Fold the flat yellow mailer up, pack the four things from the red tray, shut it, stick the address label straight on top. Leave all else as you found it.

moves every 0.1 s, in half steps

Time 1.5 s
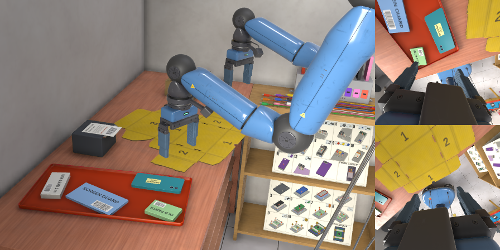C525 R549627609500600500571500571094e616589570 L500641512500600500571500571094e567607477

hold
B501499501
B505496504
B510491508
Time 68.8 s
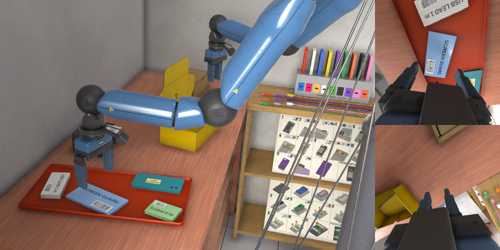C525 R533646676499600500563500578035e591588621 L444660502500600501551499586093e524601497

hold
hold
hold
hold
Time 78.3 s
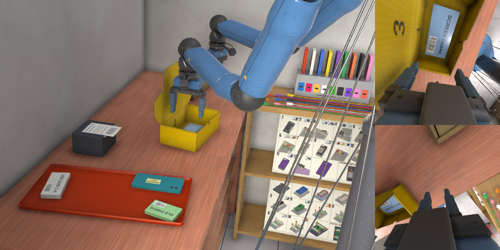C525 R533646677499600500563501578035e591588621 L504650592500600501595500469094e547603527

L458498377500446500500
L450500384498432499500
L440500391498422499497
L434500399498418499500
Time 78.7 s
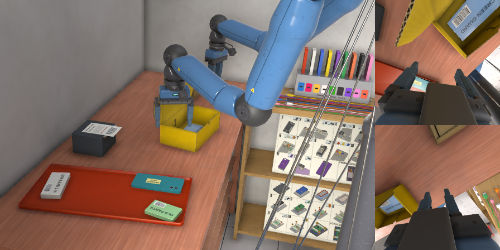C525 R533646677499600500563501578035e591588621 L493650567500600501598500522094e549608513

L431502404498418499500
L428502407498418499496
L427502404498418499500
L425500403497420501497
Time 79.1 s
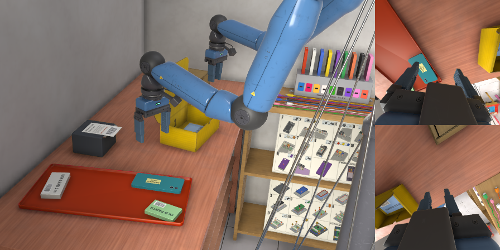C525 R533646677499600500563501578035e591588621 L479650549501600501572499570090e545608508

L425502403497422501500
L428516407499430502497
L435534415499440502500
L457564443500460500497
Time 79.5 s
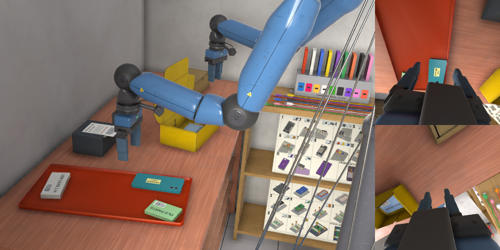C525 R533646677499600500563501578035e591588621 L462655527500600501522499597081e539607504

L481584475500480500500
L495570493499492502497
L498542499
L502518501499500502497
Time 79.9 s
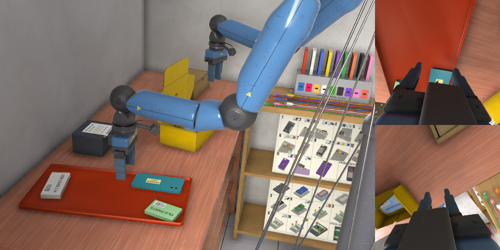C525 R533646677499600500563501578035e591588621 L461669525500600501516499599075e538606503

hold
L500500500500500500497
hold
L500500500500500500497
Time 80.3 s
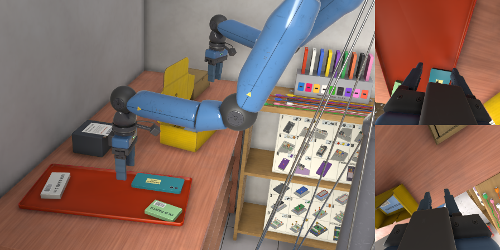C525 R533646677499600500563501578035e591588621 L461669525500600500516500599069e538606503

hold
L500500500500500500497
hold
L500498500500500500497
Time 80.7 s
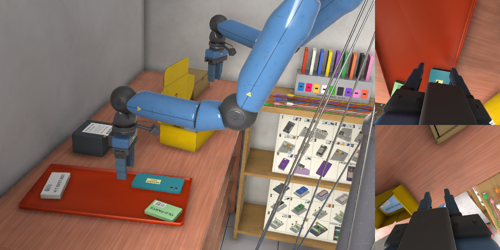C525 R533646677499600500563501578035e591588621 L461669525500600500516500599066e538606503

hold
L500500500500500500497
hold
L501500498500500500497
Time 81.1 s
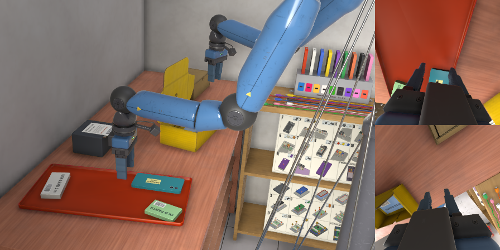C525 R533646677499600500563501578035e591588621 L461669525500600500516500599060e538606503

hold
L502498501500500500497
hold
L500500500500500500497
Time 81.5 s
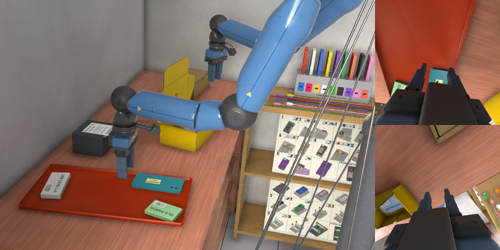C525 R533646677499600500563501578035e591588621 L461669525500600500516500599051e538606503

hold
L500500500500500500497
hold
L500498500500500500497
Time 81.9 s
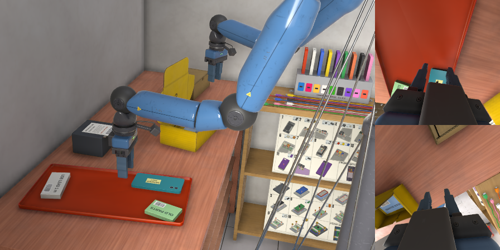C525 R533646677499600500563501578035e591588621 L461669525500600500516500599045e538606503

hold
L501498498500500500497
L501500498
L500500500500500500497
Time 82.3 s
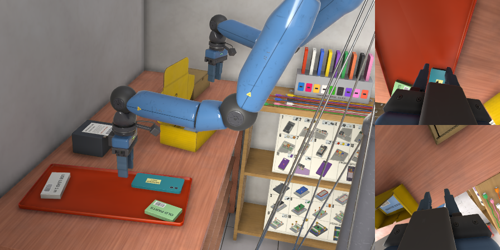C525 R533646677499600500563501578035e591588621 L461669525500600500516500599039e538606503

hold
L500500500500500500497
hold
L500498500500500500497
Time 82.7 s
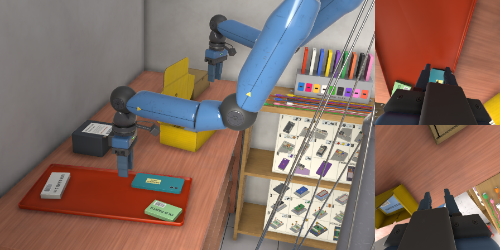C525 R533646677499600500563501578035e591588621 L461669525500600500516500599033e538606503

hold
L500500500500500500497
hold
L500500500500500500497
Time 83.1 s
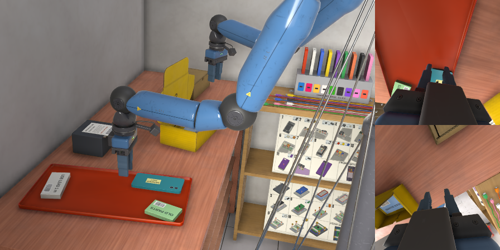C525 R533646677499600500563501578035e591588621 L461669525500600500516500599027e538606503

hold
L503498499500500500497
hold
L500500500500500500497
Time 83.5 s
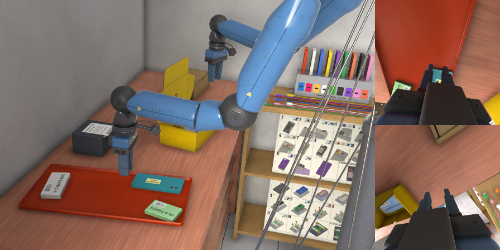C525 R533646677499600500563501578035e591588621 L461669525500600500516500599021e538606503

hold
L500500500500500500497
hold
L500498500500500500497
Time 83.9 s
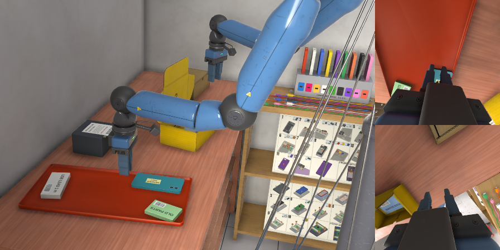C525 R533646677499600500563501578035e591588621 L461669525500600500516500599015e538606503

hold
L500500500500500500497
hold
L501500498500500500497
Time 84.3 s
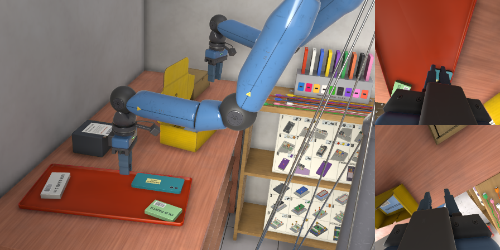C525 R533646677499600500563501578035e591588621 L461669525500600500516500599008e538606503

hold
L500498500500500500497
hold
hold
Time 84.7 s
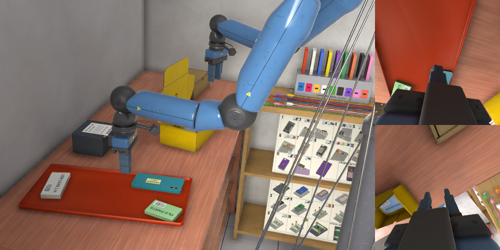C525 R533646677499600500563501578035e591588621 L461669525500600500516500599000e538606503

L502522501500502500500
L501542503
L499542502
L499532502
